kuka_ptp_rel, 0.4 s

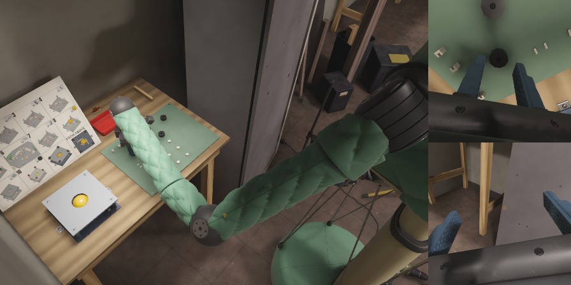R joints -44 21 -20 101 164 -29 -7, 243 -120 693, 80 58 -14, 59 -73 34, 110. L joints 25 39 -17 84 43 -99 59, 778 521 910, -1 0 -100, -76 65 1, 38. Torso joints 891. Base. Camera -17 894 1983, 44 -45 -78, -70 -72 3

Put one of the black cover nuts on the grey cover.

L: PTP_REL {A1 0.06, A2 -0.07, A3 -0.10, A4 -0.12, A5 -0.05, A6 0.08, A7 0.01}
